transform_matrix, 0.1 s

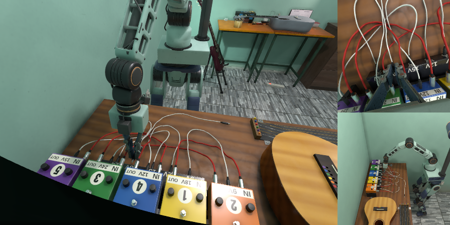R 623 -113 75, 15 -2 -99, 9 100 0, 9. Base. Camera 908 25 545, -72 -6 -69, -9 100 1
matrix: -0.984 0.092 0.150 0.623 0.090 0.996 -0.017 -0.113 -0.151 -0.003 -0.989 0.075; gripper: 0.009
base: 0.000 0.000 0.000

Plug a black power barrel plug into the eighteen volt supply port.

matrix: -0.985 0.092 0.147 0.615 0.091 0.996 -0.016 -0.115 -0.148 -0.003 -0.989 0.049; gripper: 0.000
